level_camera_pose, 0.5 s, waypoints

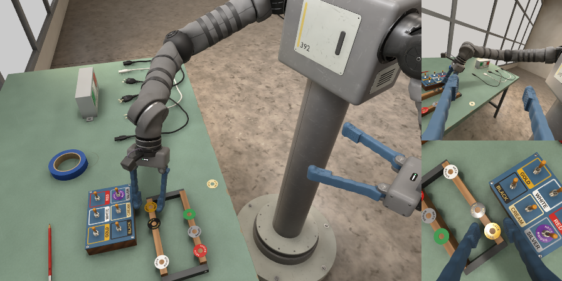R -168 686 483, -7 92 -38, -99 0 17, 46. L 236 427 423, -73 7 68, 67 -12 74, 124. Camera 736, 0 69 73, 100 0 0
R458671371493592462401500517046 L559607356427507568567488574124

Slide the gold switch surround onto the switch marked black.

R458674371493592462402500518030
